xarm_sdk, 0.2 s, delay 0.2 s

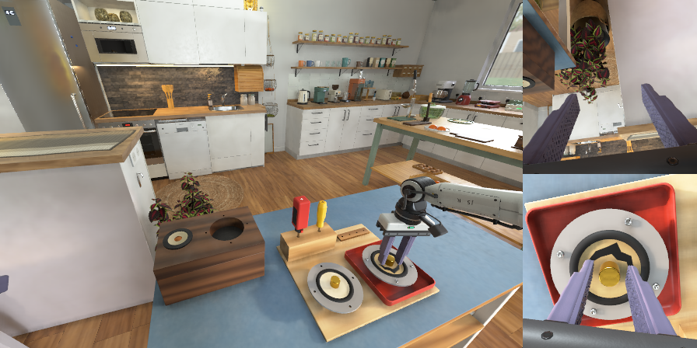R 339 -628 66, 0 0 -100, 50 87 0, 42. L 536 245 307, 74 -20 -64, 26 97 0, 80. Base. Camera 149 -46 598, 77 -45 -45, -50 -87 0
right.set_servo_cartesian([338.5, -627.8, 66.1, -179.9, 0.1, 150.0])
right.set_gripper_position(276)
left.set_servo_cartesian([536.4, 245.3, 306.9, -179.8, 49.8, 165.2])
left.set_gripper_position(530)
base.move(0.0, 0.0, 0.0)

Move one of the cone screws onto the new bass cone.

right.set_servo_cartesian([338.5, -627.8, 73.1, -179.9, 0.0, 150.0])
right.set_gripper_position(297)
left.set_servo_cartesian([536.4, 245.4, 306.8, -179.8, 49.8, 165.2])
base.move(0.1, 0.0, 0.0)
